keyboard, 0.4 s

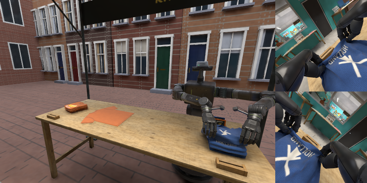R 472 447 719, -5 97 -26, -25 -26 -93, 0, tips 16 52 119, 23 60 126, 3 58 125, -13 53 121, -28 54 109. L 615 446 651, -26 96 -13, 67 28 69, 0, tips 20 -45 122, 22 -60 127, 4 -55 125, -12 -46 119, -28 -51 109. Base. Camera 545, 0 22 98, 100 0 0

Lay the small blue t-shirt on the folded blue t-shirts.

R> a2 f3 s6 L> a3 f4 s5
